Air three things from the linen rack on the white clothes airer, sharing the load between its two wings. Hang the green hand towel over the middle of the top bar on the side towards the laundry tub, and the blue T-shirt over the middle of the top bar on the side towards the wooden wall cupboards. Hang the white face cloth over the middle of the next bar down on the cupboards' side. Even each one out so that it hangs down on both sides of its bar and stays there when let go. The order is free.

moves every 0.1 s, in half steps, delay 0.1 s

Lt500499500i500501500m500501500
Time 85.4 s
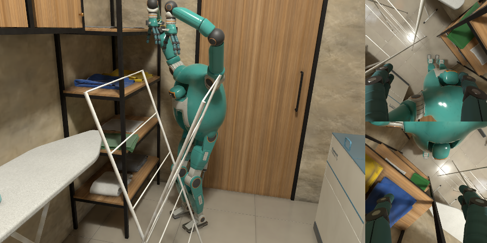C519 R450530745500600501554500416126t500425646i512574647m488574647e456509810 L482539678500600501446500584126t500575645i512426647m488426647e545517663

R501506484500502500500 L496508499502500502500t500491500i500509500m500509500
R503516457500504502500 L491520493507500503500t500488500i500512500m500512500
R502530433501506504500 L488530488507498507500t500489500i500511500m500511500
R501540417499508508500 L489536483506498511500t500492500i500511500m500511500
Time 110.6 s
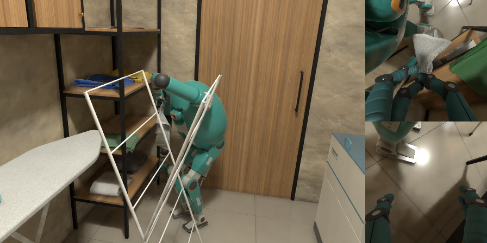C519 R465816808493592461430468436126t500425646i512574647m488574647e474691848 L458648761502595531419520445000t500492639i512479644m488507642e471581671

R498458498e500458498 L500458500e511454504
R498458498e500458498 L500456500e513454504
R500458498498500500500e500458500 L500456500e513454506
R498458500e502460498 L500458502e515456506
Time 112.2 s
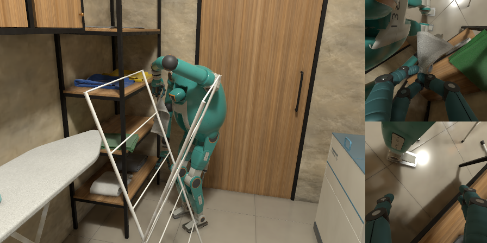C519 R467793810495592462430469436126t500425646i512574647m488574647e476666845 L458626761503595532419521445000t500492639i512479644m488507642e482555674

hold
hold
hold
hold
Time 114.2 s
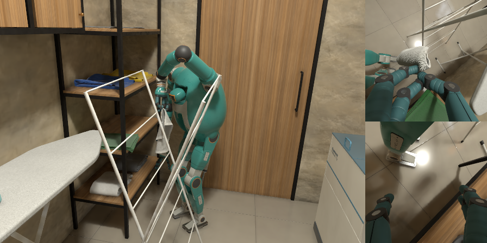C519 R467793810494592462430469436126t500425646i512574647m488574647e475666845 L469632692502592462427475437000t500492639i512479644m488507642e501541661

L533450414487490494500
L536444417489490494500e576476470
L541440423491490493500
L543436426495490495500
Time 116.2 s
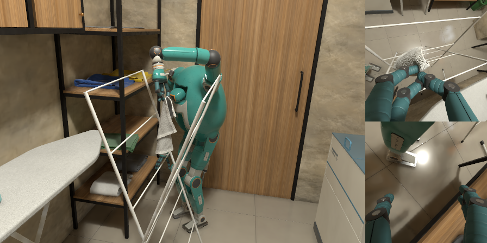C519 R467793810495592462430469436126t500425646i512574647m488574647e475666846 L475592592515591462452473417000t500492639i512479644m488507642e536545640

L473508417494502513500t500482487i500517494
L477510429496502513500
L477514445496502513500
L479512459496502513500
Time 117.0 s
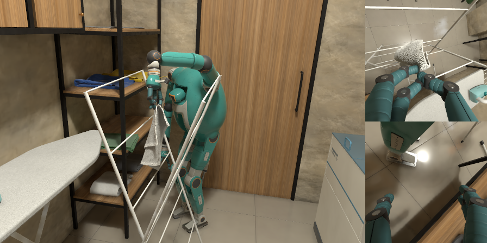C519 R467793810494592462430469436126t500425646i512574647m488574647e475666846 L468595573503591459454465418000t500491639i512479644m488507642e528551638

hold
hold
L496500501500502502500
L476506502504504512500
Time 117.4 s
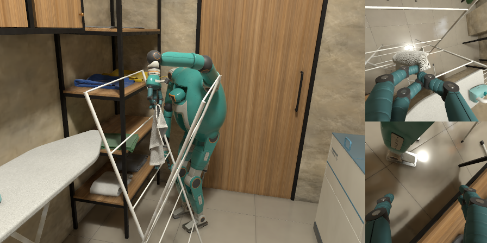C519 R467793810494592462430469436126t500425646i512574647m488574647e475666846 L468595573502591459454464419000t500491639i512479644m488507642e528551638

L452514501505508521500
L432522503506510527500
L422524504509512531500
L420522504509512533500
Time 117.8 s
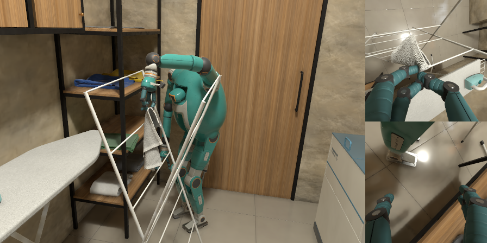C519 R467793810495592462430469436126t500425646i512574647m488574647e475666846 L456599574486592463455461420000t500492639i512479644m488507642e527554637

L422520506508512535500
L428516507510512535500
L434514508511510535500
L435518510511508535500
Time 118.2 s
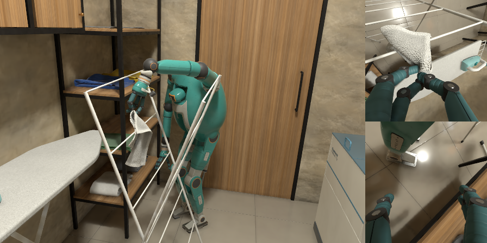C519 R467793810494592462430469436126t500425646i512574647m488574647e475666846 L438603576457586473460455420000t500492639i512479644m488507642e522561635

L437524514511508533500
L446536515510506525500
L456546515508504515500
L466548513505502509500
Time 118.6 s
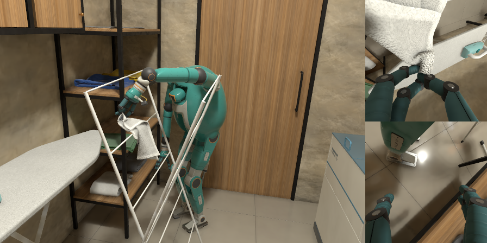C519 R467793810494592462430469436126t500425646i512574647m488574647e475666846 L426609578442579481464454418000t500492639i512479644m488507642e521567634

L475538510505500505500
L487522506
L494508503500500502500
hold
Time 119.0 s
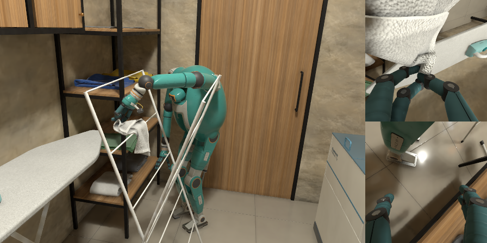C519 R467793810494592462430469436126t500425646i512574647m488574647e475666846 L422616580439578484466456417000t500492639i512479644m488507642e518572634

R500500500
hold
hold
hold
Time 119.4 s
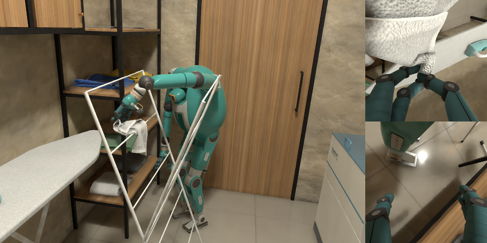C519 R467793810494592462430469436126t500425646i512574647m488574647e475666846 L422616580439577483466455417000t500492639i512479644m488507642e518572633

hold
hold
hold
hold
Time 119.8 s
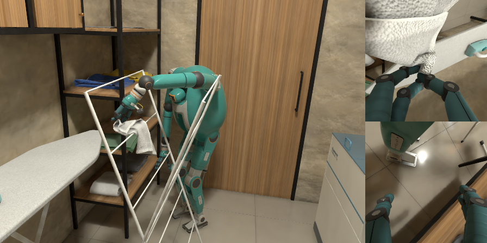C519 R467793810494592462430469436126t500425646i512574647m488574647e475666846 L422616580439577483466455417000t500492639i512479644m488507642e518572633

hold
L488504504
L475508506
L469512507
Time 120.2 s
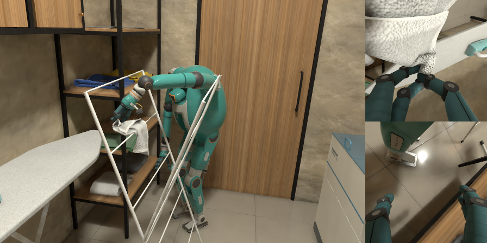C519 R467793810494592462430469436126t500425646i512574647m488574647e475666846 L420616581439577483466455417000t500492639i512479644m488507642e517572634

L473510506
L484506502
L494502501
hold
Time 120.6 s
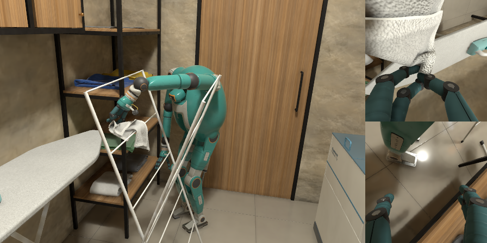C519 R467793810494592462430469436126t500425646i512574647m488574647e475666846 L415618582439577483466455417000t500492639i512479644m488507642e511575636

hold
hold
hold
hold
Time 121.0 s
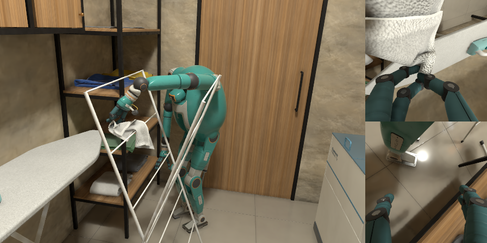C519 R467793810494592462430469436126t500425646i512574647m488574647e475666846 L415618582439577483466455417000t500492639i512479644m488507642e511575636

hold
hold
hold
hold
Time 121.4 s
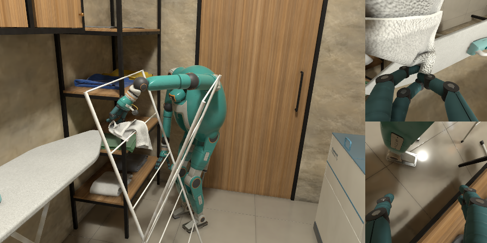C519 R467793810494592462430469436126t500425646i512574647m488574647e475666846 L415618582439577483466455417000t500492639i512479644m488507642e511575636

hold
Lt500484488i500517494m500514491
Lt500501498i500509498m500498499
Lt500524505i500497501m500479503
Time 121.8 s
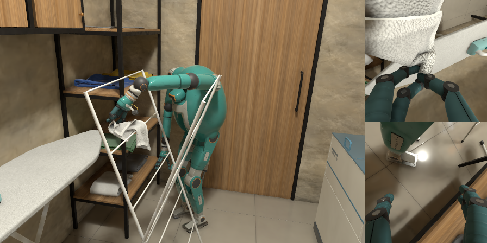C519 R467793810494592462430469436126t500425646i512574647m488574647e475666846 L415618582439577483466455417000t500492640i512480644m488507642e511575636

Lt500537506i500491502m500466504
Lt500539506i500489502
hold
Lt500511501i500497501m500487502
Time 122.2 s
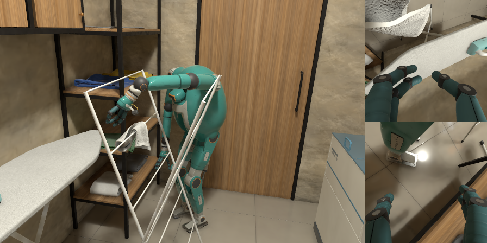C519 R467793810494592462430469436126t500425646i512574647m488574647e475666846 L415618582439577483466455417038t500529645i512471646m488477646e511575636

Lt500501500m500494500
Lm500497500
hold
hold
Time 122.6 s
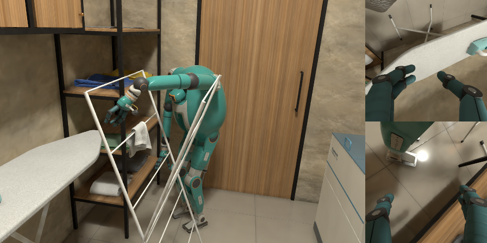C519 R467793810494592462430469436126t500425646i512574647m488574647e475666846 L415618582439577483466455417043t500531645i512470647m488471647e511575636

hold
hold
hold
hold
